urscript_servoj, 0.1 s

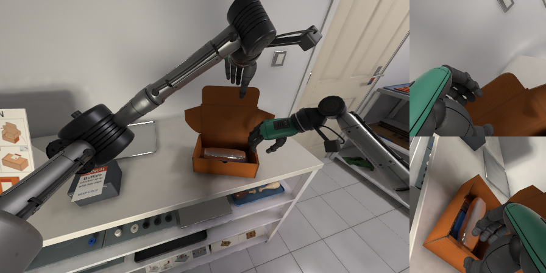R joints 52 38 -34 94 86 -80 -60, 527 -122 1021, 25 11 -96, -3 99 11, 33, tips 15 23 124, 21 71 125, 4 71 125, -12 72 122, -27 74 109. L joints 86 11 -57 93 28 -98 57, 572 -29 1218, 33 0 -94, -94 0 -33, 44, tips 15 -17 125, 21 -76 125, 4 -76 125, -12 -77 122, -27 -79 109. Torso joints 300. Base. Head 9 33. Camera 119 13 1370, 79 12 -60, 15 -99 -1
servoj([0.9080, 0.6661, -0.5967, 1.6394, 1.5049, -1.3931, -1.0474]) # right
rq_move(166) # right
set_thumb([0.015, 0.023, 0.124]) # right
set_index([0.021, 0.071, 0.125]) # right
set_middle([0.004, 0.071, 0.125]) # right
set_ring([-0.012, 0.072, 0.122]) # right
set_little([-0.027, 0.074, 0.109]) # right
servoj([1.5037, 0.1979, -0.9925, 1.6318, 0.4822, -1.7134, 1.0032]) # left
rq_move(139) # left
set_thumb([0.015, -0.017, 0.125]) # left
set_index([0.021, -0.076, 0.125]) # left
set_middle([0.004, -0.076, 0.125]) # left
set_ring([-0.012, -0.077, 0.122]) # left
set_little([-0.027, -0.079, 0.109]) # left
set_torso([0.300])
set_base([0.000, 0.000, 0.0000])
set_head([0.1496, 0.5788])

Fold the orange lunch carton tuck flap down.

servoj([0.8611, 0.6470, -0.6176, 1.6082, 1.4756, -1.3436, -1.0940]) # right
set_thumb([0.015, 0.022, 0.124]) # right
rq_move(140) # left
set_thumb([0.015, -0.018, 0.125]) # left
set_base([0.000, 0.000, 0.0003])
